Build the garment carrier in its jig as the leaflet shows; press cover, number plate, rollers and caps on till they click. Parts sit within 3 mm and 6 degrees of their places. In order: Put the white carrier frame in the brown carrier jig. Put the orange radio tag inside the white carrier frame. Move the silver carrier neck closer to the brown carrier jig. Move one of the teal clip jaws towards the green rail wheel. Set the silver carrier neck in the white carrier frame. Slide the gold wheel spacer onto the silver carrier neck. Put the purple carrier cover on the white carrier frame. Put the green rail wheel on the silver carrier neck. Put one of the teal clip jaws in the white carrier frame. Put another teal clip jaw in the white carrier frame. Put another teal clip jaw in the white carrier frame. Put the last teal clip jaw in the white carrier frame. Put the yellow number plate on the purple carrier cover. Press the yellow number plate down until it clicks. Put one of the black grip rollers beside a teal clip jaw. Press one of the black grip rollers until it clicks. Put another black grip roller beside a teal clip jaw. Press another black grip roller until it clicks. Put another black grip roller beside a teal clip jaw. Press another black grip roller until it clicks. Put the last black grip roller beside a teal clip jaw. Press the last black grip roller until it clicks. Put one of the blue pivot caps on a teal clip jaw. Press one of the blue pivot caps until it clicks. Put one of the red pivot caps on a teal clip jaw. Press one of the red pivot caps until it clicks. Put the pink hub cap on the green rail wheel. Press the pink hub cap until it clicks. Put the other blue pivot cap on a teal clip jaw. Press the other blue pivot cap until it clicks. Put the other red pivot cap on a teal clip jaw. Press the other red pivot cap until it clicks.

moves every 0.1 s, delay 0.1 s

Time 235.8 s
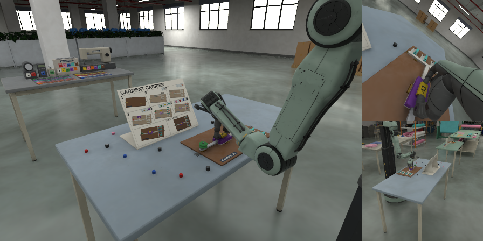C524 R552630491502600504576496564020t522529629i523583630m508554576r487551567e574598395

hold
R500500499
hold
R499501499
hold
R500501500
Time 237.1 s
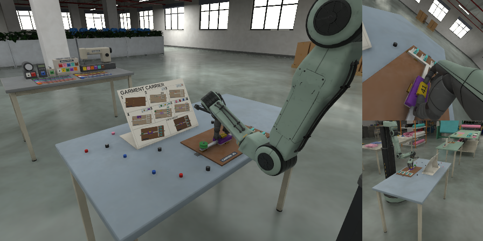C524 R552630490502600504577496564022t522528628i523584631m508554576r487551567e574598395

Rt500498500i500501500
Rt500494501i500505500m500500501r500500501
R500499500t499494500i499505499m500499506r500498506
R500496500t499495500m500498509
R500492500t500499500i500501500m500498509r500499506
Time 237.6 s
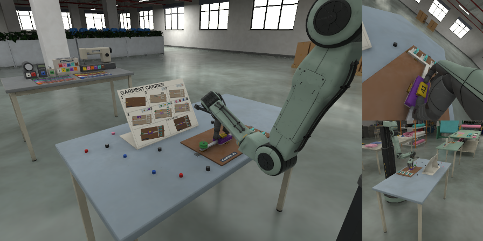C524 R552630490502600504576496564029t522523629i522589631m508554577r487551569e574598395

R499492498t500501500m500500507r500499507
R496493496i500499500m499500505r500499506
R490497489499500500500t500501500
R486500484499500499500r500500502
R490502489499500499500
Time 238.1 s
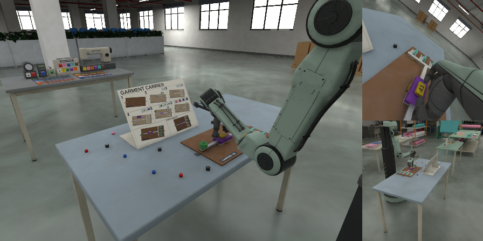C524 R550627488502600503577496564029t522523629i522589630m508552589r487548579e573598395

R497505496
R500508500
R501511501
R500513500
R499515499i499502503
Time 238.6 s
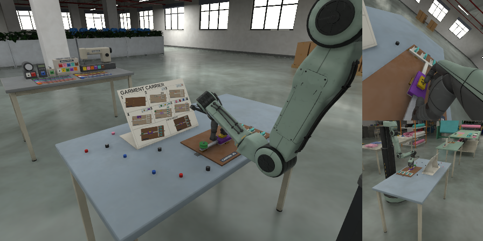C524 R547629485503600504577495564028t522523629i522588628m507552589r487548580e573598394

R499514499i499503505
hold
Ri499503507
Ri498504508
R499510499t500501500i499502506
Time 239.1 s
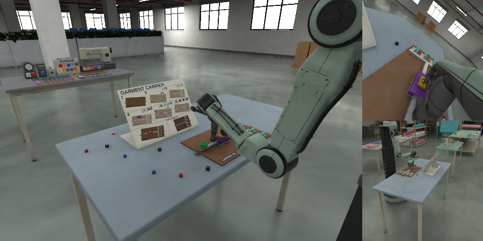C524 R548630485504600505577494564028t522523629i523588626m507552589r487548580e574599393

R499497500t501505500i500497504
R497484499t500508500i500493503
R488485498498497501500t500505500i500495500
R475494495499493501500t500503500i501495500
R460501492499488500500t500501500i500496500
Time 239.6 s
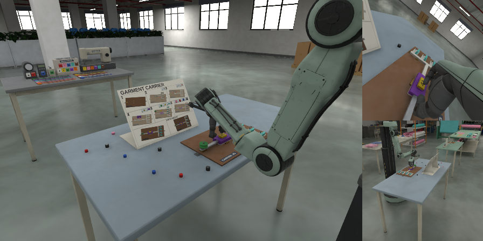C524 R544625484503600503574496567019t522529629i523583631m507552589r487548580e572598395

R448503491500485500500t500501500
R444504490500484500500t500502500i500498500
R444503490500484501500t500499500
R444502490500484501500t501502499i501497499m500500499r500500499
R444502489500484501500t500502500i500499500m500501501r500500501
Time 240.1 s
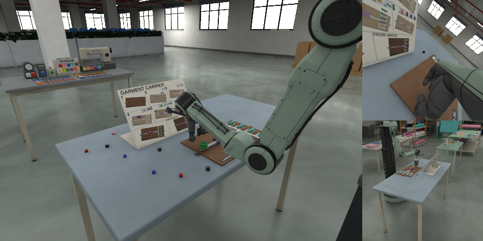C524 R515626479503600504553495585016t522531629i523579631m507552589r487548580e564597395

R443502490500484501500t500501499i500498499m500501500r499500500
R443502490499484501500t500501500i500501500m500500501r500500501
R444503490499484501500i500501500
R447505491500484501500
R460509493500488501500
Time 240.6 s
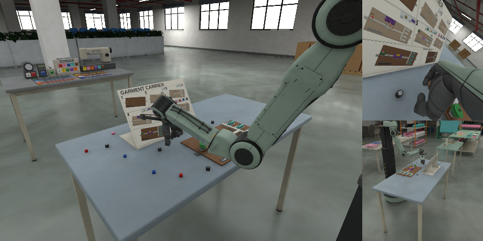C524 R484628473502600504525496597013t522533628i523579630m507552589r487548580e552593397

R475512495500493502500
R488509498
R497503500500499501500
hold
hold
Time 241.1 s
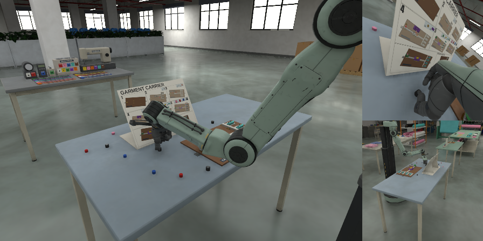C524 R474632471501600504515496599013t522533628i523579630m507552590r487548580e547591397

R500508501
R500515501
R500514500
R500509500
hold
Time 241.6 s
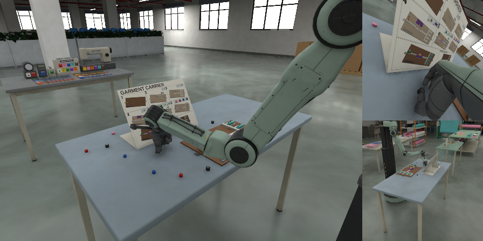C524 R474637471501600504515496599013t522533628i523579630m507552590r487548580e548591397

hold
hold
Rt500503500i500497500
Rt500505500i500495500
hold
Ri501495500
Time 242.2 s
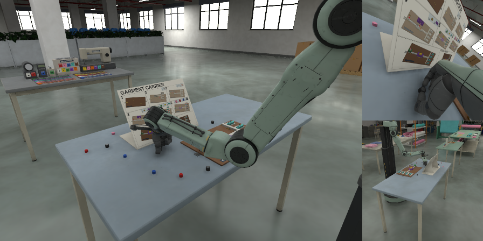C524 R474637471501600504515496599008t522536628i523576631m507552589r487548580e548591397

Ri501495500
Rt500501500i501495500
Rt500498500i500499500
Rt500501499i500499499m500500498r500500498
Rt500503498i500497498m501500496r500500496
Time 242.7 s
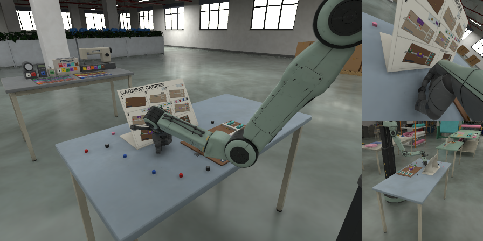C524 R474637471501600504515496599006t522537629i524572631m507552589r487548580e548591397

Ri500497498
R502494501t501505498i501495498m500500496r500500496
R505482503t501505499m500500496r500500497
R516476509500503500500m500500496r500500497
R534477519500507500500m500500496r500500497
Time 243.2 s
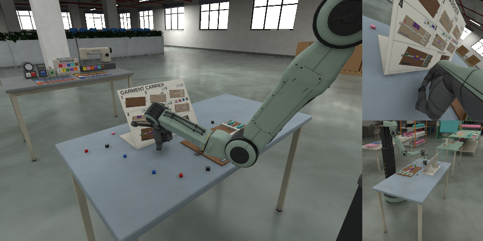C524 R475632473501600504516496599003t522539628i525570630m508552583r487548574e548591397

R547484525500509500500m500500496r500501497
R552492527500509500500i500495498m500500496r500501497
R554498526500509499500
R555499525500510499500m500501498r500501497
R555500523500510499500
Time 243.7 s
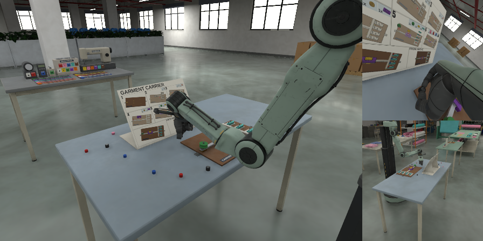C524 R502626486501600503532497595003t522539628i524570630m508552578r487549570e558594400

R556500522501510499500
R557500521501510499500t501505498m500501499r500502499
R557500519500510500500
R557500518500510499500
R558500516501509499500
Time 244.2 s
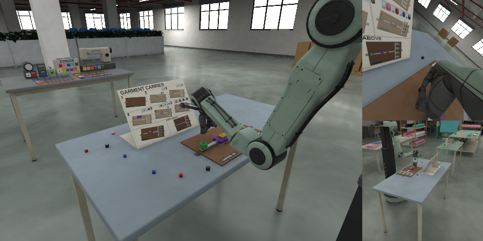C524 R534626498501600503550497587004t522539628i524570630m508554576r487552568e568596400

R558500515501509499500
R558501513500510499500
R558500512500510499500
R559500511501510499500
R559500509501510499500
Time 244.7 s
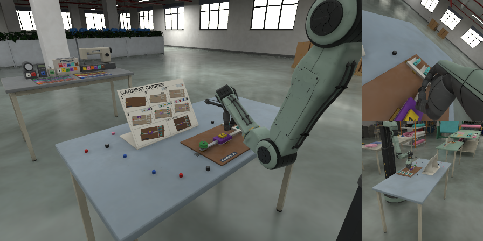C524 R567627505502600503564497576004t522539628i524570630m508554576r487552568e576597401

R559500507500510499500
R559500506500510499500
R560501505501510499500
R552503503501509499500
R536507502500507499500
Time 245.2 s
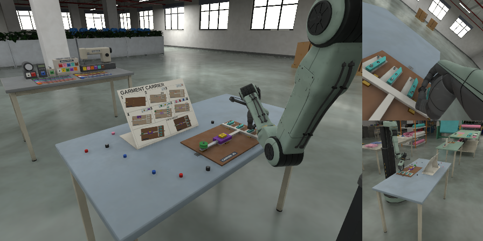C524 R600627509502600503578497563004t522539628i524570630m508554576r487552568e583597403

R520507501500504499500
R507504501
hold
hold
hold
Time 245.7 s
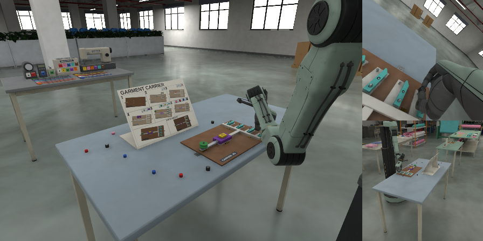C524 R607629509503600502581496559004t522539628i524570630m508554576r487552568e586597403

R500502499
R499505499
R499506499
R500505499
R500506500
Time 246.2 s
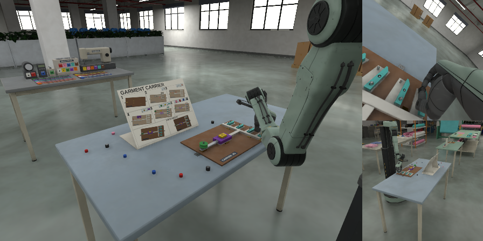C524 R607631509503600502581496559004t522539628i524570630m508554576r487552568e585597403

R500507500
R500506500
R500504500
R500502500
hold
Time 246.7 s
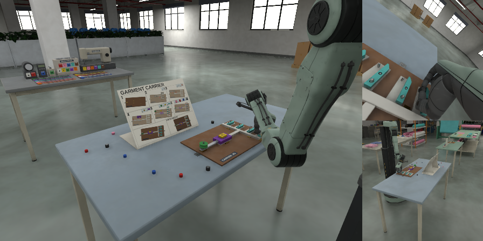C524 R607634509503600503581496559004t522539628i524570630m508554576r487552568e585598402

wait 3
R500501500
hold
hold
R500500499t501504499i500497499
Rt500501500i500499500
R500500500t500499500i500501500
hold
Rt500499500
Rt500499500i500501500
Rt500496500i499503500
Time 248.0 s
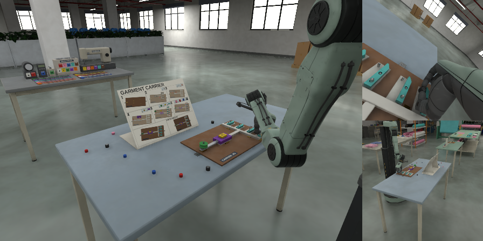C524 R607634508503600502581496559006t522537628i524572630m508554576r487552568e585598402

R500499500t500493502i499508500m500499504r500498503
R500495500t500495501m500500507r500497507
R499491500t500499500i499504500m500500507r500497508
R499490499t500502499i500501500m500500507r500498507
R497492497m500499506r500499505
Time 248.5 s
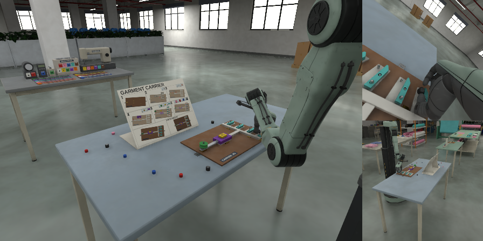C524 R607632508503600503581496559015t522532629i523579631m508553583r487549575e585598402

R493496492m500499505
R490499488m500500503r500500502
R493502491m500500502
R498504498
R500509501
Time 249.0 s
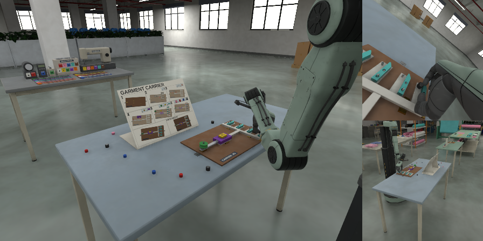C524 R604630504503600503581496559013t522534628i523579631m508553589r487548579e585598399

R500512501
R499513499
R498515499i499502503
R498515499i499502504
Ri499503506
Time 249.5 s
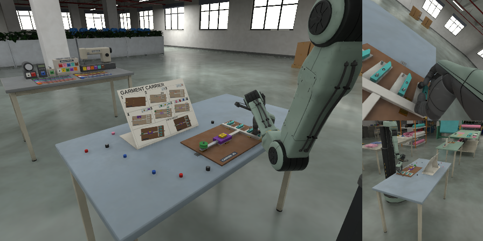C524 R604633505504600505581494559012t522534628i524577626m508552590r487548579e585598398

hold
Ri498504507
R497511499i498505508
R497497499
R496485500i498506508
R491486508498499500500
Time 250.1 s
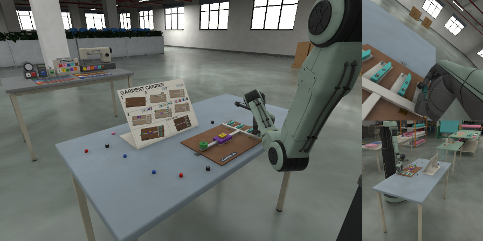C524 R604631505503600504581495559013t522534628i523579631m508552590r487548579e585598398

R482491516499497500500i500499498
R470497524499496500500i501497495
R460499532500495500500
R457500536500494500500
R457500536500494500500i500499499
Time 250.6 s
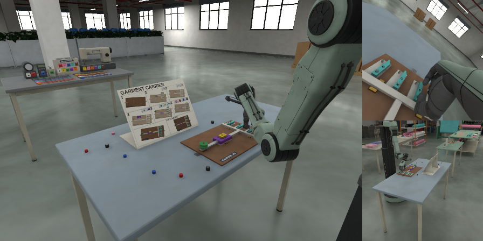C524 R591627515504600503577496563013t522533628i523580631m508552590r487548579e581595409

R458499535501494501500
R458499535501494501500
R458500535500494501500
R457500535500494501500
R458502535501494500500
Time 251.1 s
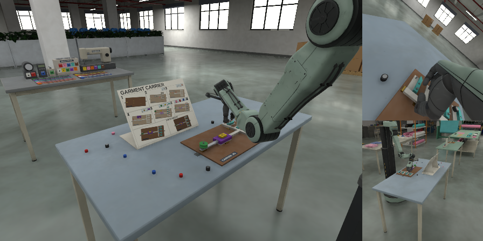C524 R567627535503600502570496572013t522534628i523579630m508552590r487548579e571586427

R461504533501494500500
R470508525501495501500
R481512516
R492510507501499501500
R498503502
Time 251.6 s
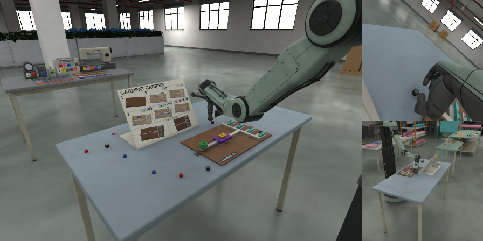C524 R549631550503600502563496578013t522534628i523579630m508552590r487548579e561573442

hold
hold
R501508500
R502516501
R501514501
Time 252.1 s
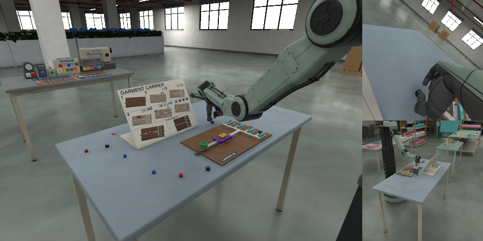C524 R548633550503600503563496578013t522534628i523579630m508552590r487548579e561573442

R500508500
R500504500
hold
hold
Rt500501500i500499500
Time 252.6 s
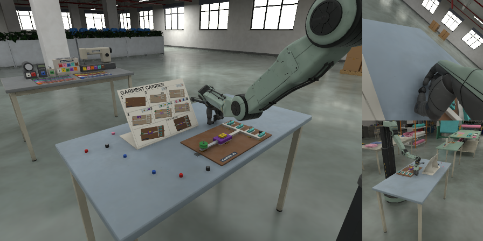C524 R548638551503600503563496578013t522534628i523579630m508552590r487548579e561572442

Rt500504500i500495500
hold
Rt500504500i500495500
Ri500495500
hold
Rt500502500i500495500
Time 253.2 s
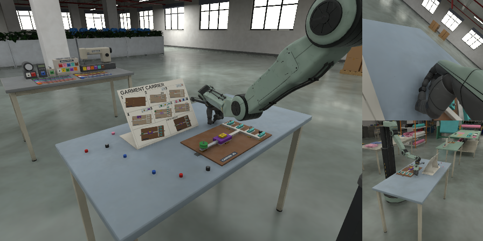C524 R548638551503600503563496578006t522538628i524573630m508552590r487548579e561572442

Rt500499499i500499499
Rt501501498i501498498m500500497r500501498
Rt501503498i501497498m500499496r500500496
R500498500
R503488498t500504499i500496499m500500496r500500497
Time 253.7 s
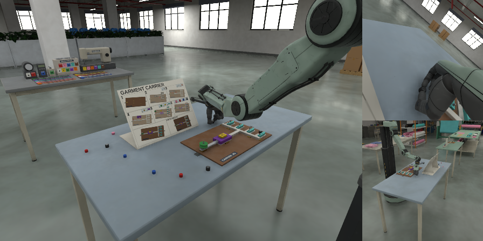C524 R548638551503600503563496578004t523538627i525571630m508552587r487549577e561572442

R507479495500501500500t500505499i500496499m500500496r500500497
R520477488500503500500i500495499m500500496r500500497
R533480480500505500500i501495498m500500496r500500497
R541488474500507500500m500500496r500501497
R546495471500508500500m500500496r500501497
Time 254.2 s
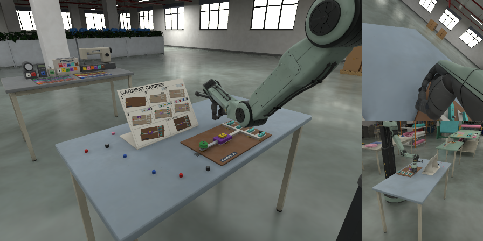C524 R557628546503600504566496575003t522539628i524570631m508552581r487548572e566579436

R548499470499508500500
R549500470499508500500m500501498r500501498
R550501470499508499500
R550503470499508499500
R540505475500507499500m500501499r500502499
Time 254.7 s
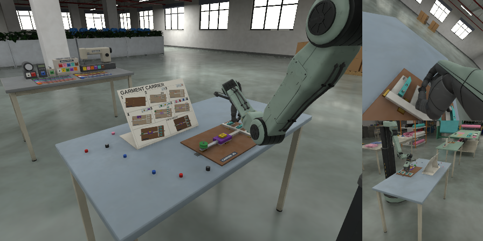C524 R583626529503600503576496565003t522539628i524570630m508553577r487550569e577590422

R528508483500505499500
R515507491
R505504497
hold
hold
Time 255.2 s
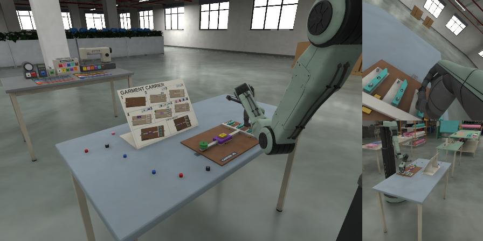C524 R596629521503600503581496559004t522539628i524570630m508554576r487552568e582593415

R500503500
R500505500
R500506499
R499505500
R499506500
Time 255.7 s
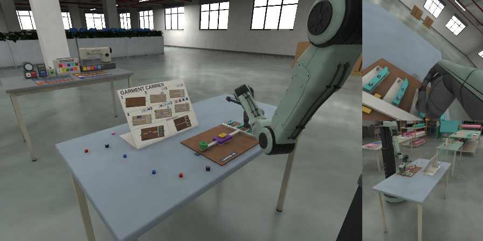C524 R597631521504600503581495559004t522539628i524570630m508554576r487552568e582593414

R500506500
R500506500
R500505500
hold
hold
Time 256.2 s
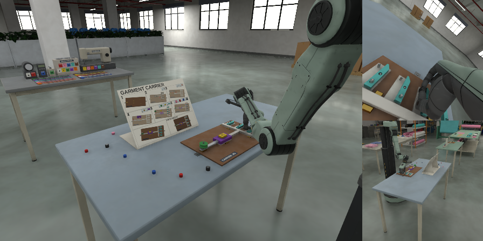C524 R596634521504600503581495559004t522539628i524570630m508554576r487552568e582594414

Rt501503499i501496498
R500500500t500501500i500499500
Rt500499500i500501500
hold
R500500500t500499500i500501500
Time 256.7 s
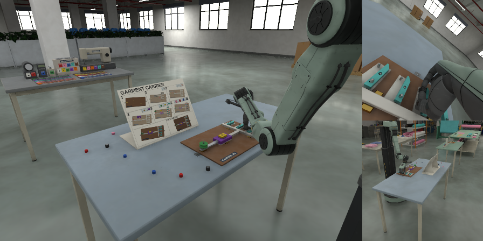C524 R596634521504600503581495559005t522538628i524571631m508554576r487552568e582594414

Rt500499500i500501500
Rt500497500i499503500
R500499500t500493500i499508499m500499504r500499503
R500495500t500495500i499507500m500498508r500499506
R500490500t500499500m500498509r500499506
R499490499m500500507r500499506
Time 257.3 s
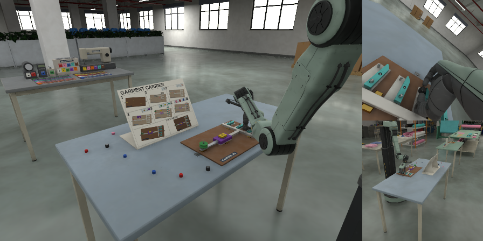C524 R596633521504600503581495559014t522532628i523578630m508552580r487551571e582594414

R498492497m500501506r500498505
R493496492r500498505
R490500488
R493503491
R498505497
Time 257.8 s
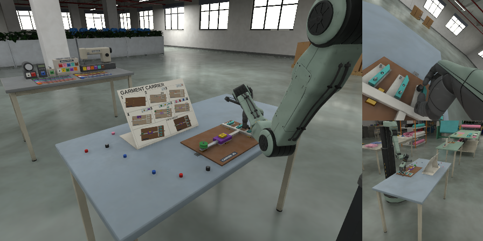C524 R594630518504600503581495559013t522533628i523579631m508553589r487549579e581594412

R500508500499500501500m500500501
R500511500
R499514500
R499516499
R498515499i499502504
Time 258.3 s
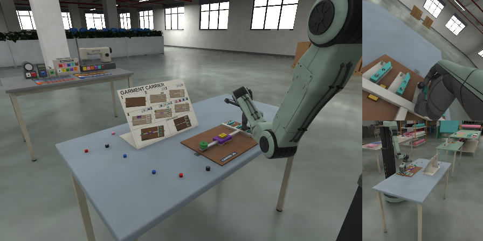C524 R594632517503600504581495559013t522533628i524578627m508553590r487549579e581595411

Ri499503506
hold
Ri498504507
R498511499i498504508
R498498499i498505508
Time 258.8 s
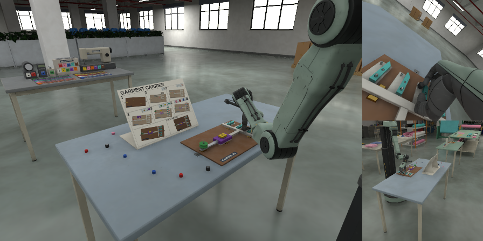C524 R594632517504600505581494558012t522533628i524577627m508553590r487549579e581595410

R497485498i498505508
R491486490498498500500i499505504
R483491479499495500500i500500498
R473497464500493500500i501497496
R465499455500491500500i501497496
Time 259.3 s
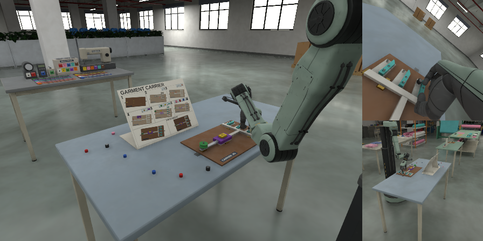C524 R588627511503600503578496563015t522533628i522582634m508553590r487549579e580596407

R462500452499490500500
R462501452499490500500
R462501452499489501500
R463500451499489501500
R463500451499490501500
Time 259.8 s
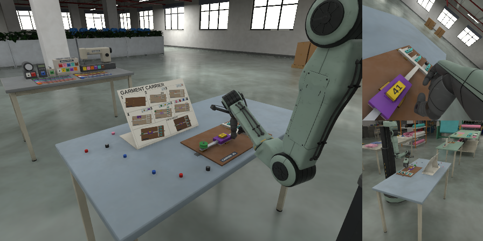C524 R567627484503600504564495577013t522533628i523579631m508553590r487549579e583600384

R462501452499490501500
R462501453499490501500
R463500454499490501500
R465500456499491501500
R466501457499491501500
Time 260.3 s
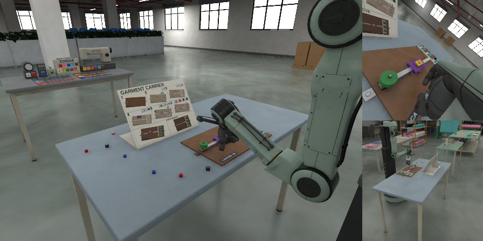C524 R547627458502600505549495587013t522533628i523579631m508553590r487549579e591601370

R466502458498491501500
R467503458498491500500
R470506462499492500500
R477512472499494501500
R486513482498496501500
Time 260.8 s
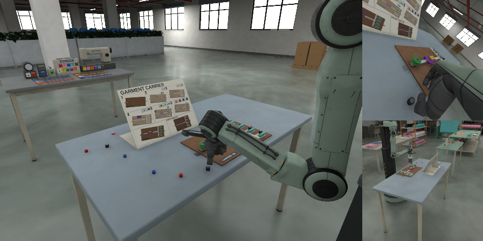C524 R530629436502600505534494594013t522533628i523579631m508553590r487549579e597600371

R494507492
hold
hold
R499508500
R499515500
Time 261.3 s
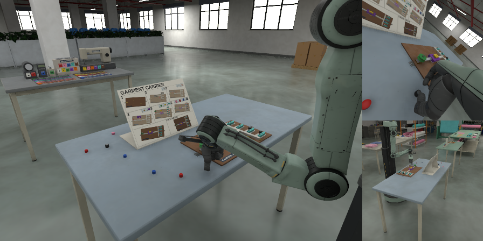C524 R527632433501600504532496595013t522533628i523579631m508553590r487549579e598600372

R500514500
R500509500
R500505500
hold
hold
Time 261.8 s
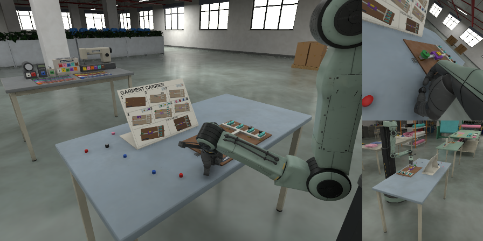C524 R527638433501600503532496595013t522533628i523579631m508553590r487549579e599600371

hold
Rt500502501i500496500
Rt500504501i501495500
Rt500504500i501495500
Rt500503500i501495500
Rt500502500i500495500
Rt500502500i500495500
